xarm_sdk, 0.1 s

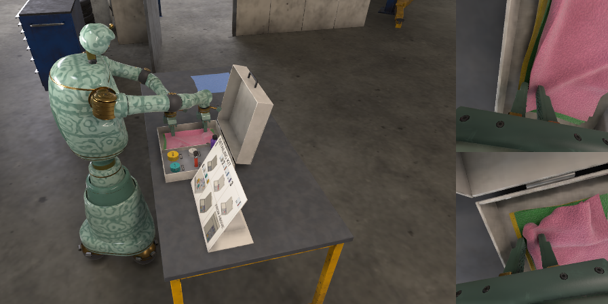R 589 -47 35, 0 0 -100, -18 -98 0, 24. L 403 -13 35, 1 0 -100, -18 -98 0, 16. Base. Camera -7 -1611 1160, 34 71 -61, 91 -42 1
right.set_servo_cartesian([588.8, -46.5, 35.4, 179.8, 0.2, -10.2])
right.set_gripper_position(185)
left.set_servo_cartesian([403.1, -13.5, 35.2, 179.9, -0.4, -10.2])
left.set_gripper_position(124)
base.move(0.0, 0.0, 0.0)

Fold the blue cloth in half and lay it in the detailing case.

right.set_servo_cartesian([589.5, -45.5, 48.0, 179.8, 0.2, -10.2])
left.set_servo_cartesian([403.7, -12.5, 48.3, 180.0, -0.5, -10.1])
